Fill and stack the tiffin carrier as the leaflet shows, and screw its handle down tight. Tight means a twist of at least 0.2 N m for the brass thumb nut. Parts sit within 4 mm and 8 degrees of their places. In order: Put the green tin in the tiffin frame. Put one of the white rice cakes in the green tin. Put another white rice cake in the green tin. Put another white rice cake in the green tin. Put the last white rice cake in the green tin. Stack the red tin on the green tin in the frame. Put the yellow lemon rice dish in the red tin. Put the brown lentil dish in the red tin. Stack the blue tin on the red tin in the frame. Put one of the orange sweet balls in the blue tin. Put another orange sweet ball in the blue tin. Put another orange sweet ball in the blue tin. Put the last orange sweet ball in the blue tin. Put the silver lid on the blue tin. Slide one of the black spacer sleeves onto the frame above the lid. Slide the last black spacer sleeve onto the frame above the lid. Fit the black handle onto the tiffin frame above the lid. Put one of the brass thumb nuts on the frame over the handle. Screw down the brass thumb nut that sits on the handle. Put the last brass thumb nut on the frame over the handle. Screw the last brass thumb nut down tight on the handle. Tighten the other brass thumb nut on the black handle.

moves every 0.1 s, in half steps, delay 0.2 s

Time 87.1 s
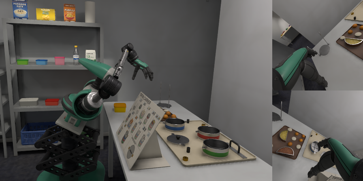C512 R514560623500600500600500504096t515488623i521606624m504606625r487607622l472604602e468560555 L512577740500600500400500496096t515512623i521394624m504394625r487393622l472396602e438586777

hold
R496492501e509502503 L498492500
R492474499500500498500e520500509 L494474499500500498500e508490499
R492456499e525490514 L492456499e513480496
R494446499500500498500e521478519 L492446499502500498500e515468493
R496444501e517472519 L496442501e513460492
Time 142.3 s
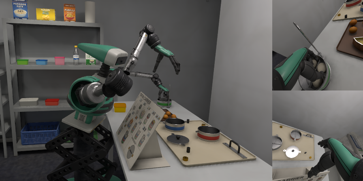C512 R540536539500600500598500479096t515488623i521606624m504606625r487607622l472604602e483543489 L568620734494598483407501537028t515483624i514424625m507456569r490460561l478459555e473564719

L488382490m500500502r500500502l501500501
L483388485m500500502r500501503
L479398481r500500502l500500501
L474416476r500500501l500501501
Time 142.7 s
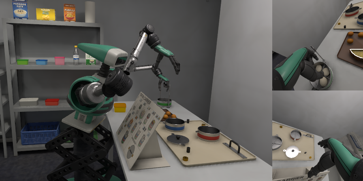C512 R540536539500600500598500479096t515488623i521606624m504606625r487607622l472604602e483543489 L566598732495598483407501537029t515483624i515423625m507456573r490459564l478459557e471561719

L471434472500502500500t500503500i500497500
L471452472504516499500t500506500i500494500
L471466472506530497500l501500501
L471478470509546494500
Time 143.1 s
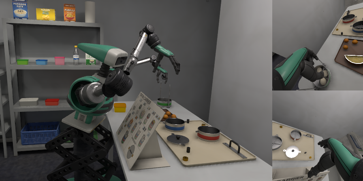C512 R540536539500600500598500479096t515488623i521606624m504606625r487607622l472604602e483543489 L560582727494599484408501539031t515485624i515421625m507456574r490459566l478460558e467557719

L468484469511556492500l501501501
L466492465512560490500
L459498462510562488500
L453508459508562488500
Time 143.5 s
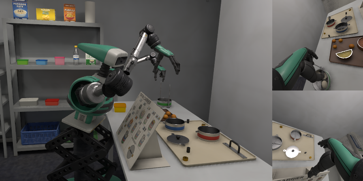C512 R540536539500600500598500479096t515488623i521606624m504606625r487607622l472604602e483543489 L553577720497600495431501572038t515489624i515417625m507456574r490459566l479461559e465557719

L448518454508560487500
L445528450506560485500
L440534447504562485500
L440538447502562486500
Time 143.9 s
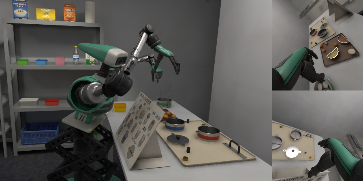C512 R540536539500600500598500479096t515488623i521606624m504606625r487607622l472604602e483543489 L542580711507600501469501595038t515489624i515417625m507456574r490459566l479461559e457556719

L443538451500560486500
L448538456497560484500
L453536461495562485500
L458536467494562487500
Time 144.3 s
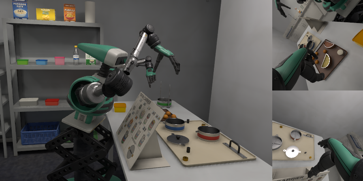C512 R540536539500600500598500479096t515488623i521606624m504606625r487607622l472604602e483543489 L532587701517598498508501600038t515489624i515417625m507456574r490459566l479461559e450557718

L462536470494560487500
L467534473492558487500
L469536475490554489500
L469544473493534493500
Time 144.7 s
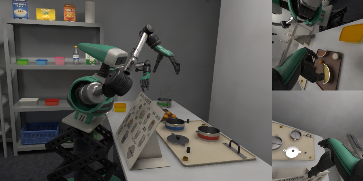C512 R540536539500600500598500479096t515488623i521606624m504606625r487607622l472604602e483543489 L523594694525596485551500586038t515489624i515417625m507456574r490459566l479461559e446559718

L466554469
L464568467
L467576471
L479574481
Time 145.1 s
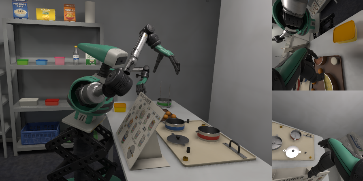C512 R540536539500600500598500479096t515488623i521606624m504606625r487607622l472604602e483543489 L516605687525594476567501574038t515489624i515417625m507456574r490459566l479461559e442561718

L488566490
L495552495
L498536498
L498518500
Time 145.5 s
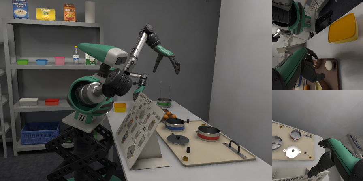C512 R540536539500600500598500479096t515488623i521606624m504606625r487607622l472604602e483543489 L512620683525594476567501574038t515489624i515417625m507456574r490459566l479461559e438560716

hold
L500500500
hold
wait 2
L500518502
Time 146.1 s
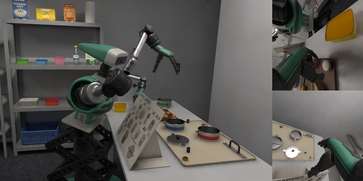C512 R540536539500600500598500479096t515488623i521606624m504606625r487607622l472604602e483543489 L512624683525594476567501574038t515489624i515417625m507456574r490459566l479461559e439560717

L500534502t500497500i500503500
L500536500t500494500i500505500
L498528500i500505500
L500518500t500496500i500505500
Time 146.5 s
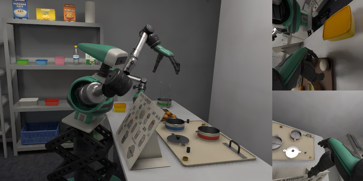C512 R540536539500600500598500479096t515488623i521606624m504606625r487607622l472604602e483543489 L512629684525594476567501574035t515488624i515419625m507456574r490459566l479461559e440560717

L500510500t500497500i500505500
Lt500497500i500505500
Lt500497500i500504500
L500500500t500496500i500504500
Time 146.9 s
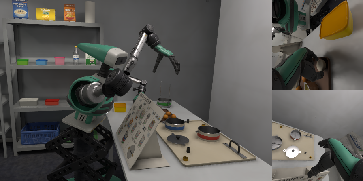C512 R540536539500600500598500479096t515488623i521606624m504606625r487607622l472604602e483543489 L512632684525594476567501574026t515482624i515426625m507456574r490459566l479461559e441561717

Li500504500
Lt500499500i500501500
Lt501495499i501505499m500500498r500500499l500500499
Lm500500497r500500497l500500497
Lt500494499i500506499m500500497
L500494500m500500497r500500497l501500497
L503472506m500500497r500500497
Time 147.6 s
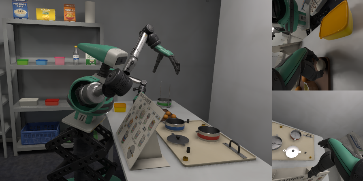C512 R540536539500600500598500479096t515488623i521606624m504606625r487607622l472604602e483543489 L512633684525594476567501574022t515479624i516429625m507456572r490460563l479461557e441561717

L510450512m500500497l500499498
L525444528
L539450542i501505499m500500498r500499498l500499499
L542462546500494500500
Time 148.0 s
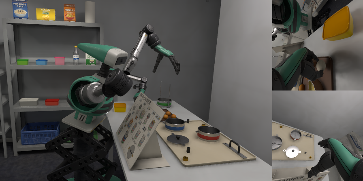C512 R540536539500600500598500479096t515488623i521606624m504606625r487607622l472604602e483543489 L515624687525594476567501574021t515479624i515430625m507456568r490460561l479460555e442560717

L539472540500484500500
L533478537502466500500
L530480535502450500500
L533480537500444500500
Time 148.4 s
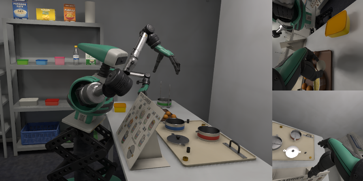C512 R540536539500600500598500479096t515488623i521606624m504606625r487607622l472604602e483543489 L524617696528594480557501582021t515479624i515430625m507456567r490459559l479460554e446561718

L537482540500442500500
L542482544500442500500
L547480549502442498500
L552478554502442498500
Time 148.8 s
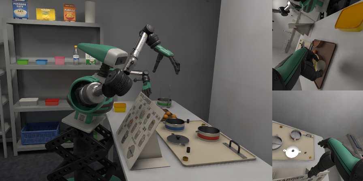C512 R540536539500600500598500479096t515488623i521606624m504606625r487607622l472604602e483543489 L531614704532594491523502597020t515479624i515430625m507456567r490459559l479460554e443560718

L554478558500442498500
L559480561500442500500
L562480565502442500500
L559482561502442498500
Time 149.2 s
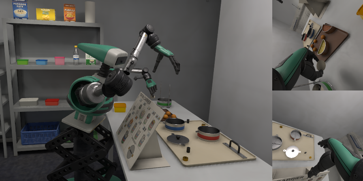C512 R540536539500600500598500479096t515488623i521606624m504606625r487607622l472604602e483543489 L542610716533594505481502598020t515478624i515431625m507456567r490459559l479460554e444559718

L556482556502442498500
L551486552502442500500
L549488549502442500500
L544490543502442498500
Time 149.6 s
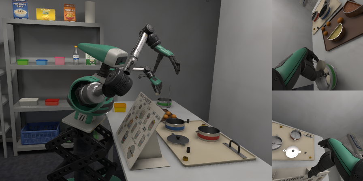C512 R540536539500600500598500479096t515488623i521606624m504606625r487607622l472604602e483543489 L555606729528594518441502581020t515478624i515431625m507456567r490459559l479460554e449557718

L541492540502444498500
L541496538504450499500
L541498538504460499500
L544506545502478500500t501495500
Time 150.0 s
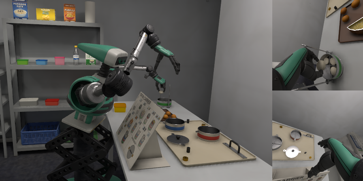C512 R540536539500600500598500479096t515488623i521606624m504606625r487607622l472604602e483543489 L565604740516595528411501547020t515478624i515431625m507456567r490459559l479460554e456553718

L545516549
L535534537
L517548519
L505544507
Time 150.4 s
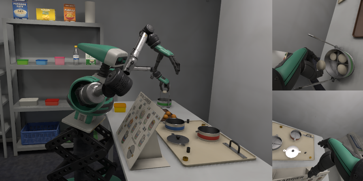C512 R540536539500600500598500479096t515488623i521606624m504606625r487607622l472604602e483543489 L573607748513595530407501537019t515478624i515431625m507456567r490459559l479460554e464556719

L500534502t501495499i500505499
L500518500
hold
hold
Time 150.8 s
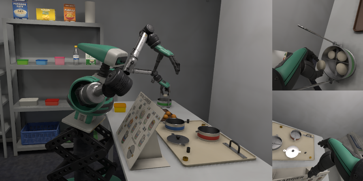C512 R540536539500600500598500479096t515488623i521606624m504606625r487607622l472604602e483543489 L574616750513594530407501538019t516478624i515431625m507456567r490459559l479460554e467559719

hold
L500520500
L500540500
L500550498
L500548500
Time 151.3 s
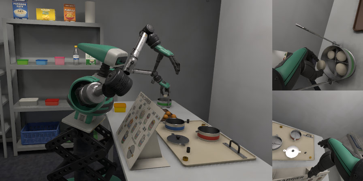C512 R540536539500600500598500479096t515488623i521606624m504606625r487607622l472604602e483543489 L574617750514594531407501538019t516477624i515431625m507456567r490459559l479460554e468560719

L500540500t499495499
L500530500
L500522498
L500516500t500497500i501504500
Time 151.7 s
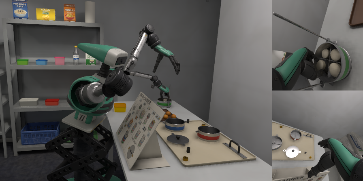C512 R540536539500600500598500479096t515488623i521606624m504606625r487607622l472604602e483543489 L574627750513594531407501538019t516477624i515431625m507456567r490459559l479460554e469562719

Lt500499500i500501500
Lt501500500i500499500
L500496498t501501500
Lt500502500i500498500
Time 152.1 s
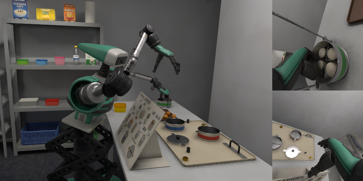C512 R540536539500600500598500479096t515488623i521606624m504606625r487607622l472604602e483543489 L574631750513594531407501538020t515478624i515431625m507456567r490459559l479460554e470563719

Lt500503500i500498500
Lt500504500i500495500m500500501r500500501l500500501
Lt500504500m500500504r500501503l500500502
Li500496500m500500505r500502503l500500503
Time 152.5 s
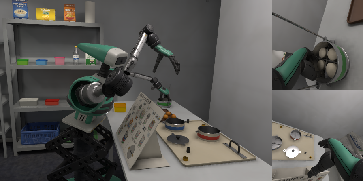C512 R540536539500600500598500479096t515488623i521606624m504606625r487607622l472604602e483543489 L574631750513594531407501538023t515480624i515428625m507456567r490459559l479460554e470563719

L500494500m500500505r500501503
L500470500l500500502
L498442500m500500502r500500502l500500502
L498412500r500500502
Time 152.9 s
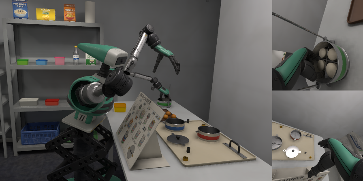C512 R540536539500600500598500479096t515488623i521606624m504606625r487607622l472604602e483543489 L574631750513594531407501538029t515483624i515423625m507457572r490461563l478460557e470562719

L498392500
L500382498r500499502l501501501
L500380500
L500388500
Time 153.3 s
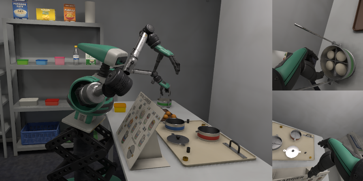C512 R540536539500600500598500479096t515488623i521606624m504606625r487607622l472604602e483543489 L574610750514594531407501538029t515484624i515423625m507457574r490460565l478460559e467558719

L500402500
L500418500
L500432500
L500446500
